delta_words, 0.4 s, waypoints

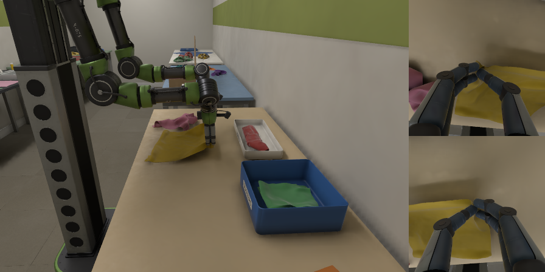R 24 448 957, 6 100 0, 1 0 -100, 0, tips 0 -7 145, 12 3 145, -12 3 146. L 11 448 1195, 5 100 0, 14 -1 -99, 0, tips 0 8 145, 12 -4 146, -12 -5 146. Base. Camera 524, 0 40 91, 100 0 0

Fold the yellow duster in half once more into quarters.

R right 19 up 80 ccw 1 tipright 6 open 1t500526484i500481490m500480489 L right 20 up 80 tipaway 1 cw 2 tipright 6t500473483i500521488m500520489 B500500500
